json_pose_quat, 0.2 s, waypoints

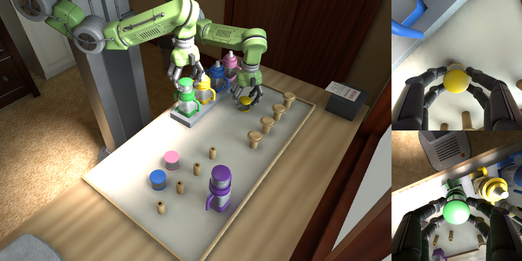R 354 -21 167, 0 0 -100, 33 94 0, 36, tips 20 -26 146, 18 25 146, -18 25 145, -18 -26 147. L 504 159 46, 0 0 -100, 63 77 0, 35, tips 18 24 148, 18 -26 147, -18 -26 147, -18 25 147. Base. Camera 883 -626 760, -43 54 -72, 78 62 0
{"right": {"position": [0.354, -0.021, 0.167], "rotation": [0.001, -0.169, -0.986, -0.001], "gripper": 0.036, "thumb": [0.020, -0.026, 0.146], "index": [0.018, 0.025, 0.146], "middle": [-0.018, 0.025, 0.145], "ring": [-0.018, -0.026, 0.147]}, "left": {"position": [0.504, 0.159, 0.046], "rotation": [0.001, 0.336, 0.942, 0.002], "gripper": 0.035, "thumb": [0.018, 0.024, 0.148], "index": [0.018, -0.026, 0.147], "middle": [-0.018, -0.026, 0.147], "ring": [-0.018, 0.025, 0.147]}, "base": [0.000, 0.000, 0.000]}

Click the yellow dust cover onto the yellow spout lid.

{"right": {"position": [0.353, -0.021, 0.167], "rotation": [0.001, -0.169, -0.986, 0.000], "gripper": 0.039, "thumb": [0.020, -0.028, 0.146], "index": [0.018, 0.027, 0.146], "middle": [-0.018, 0.027, 0.145], "ring": [-0.018, -0.028, 0.147]}, "left": {"position": [0.504, 0.159, 0.045], "gripper": 0.019, "thumb": [0.018, 0.015, 0.144], "index": [0.018, -0.013, 0.143], "middle": [-0.018, -0.013, 0.143], "ring": [-0.018, 0.013, 0.143]}}
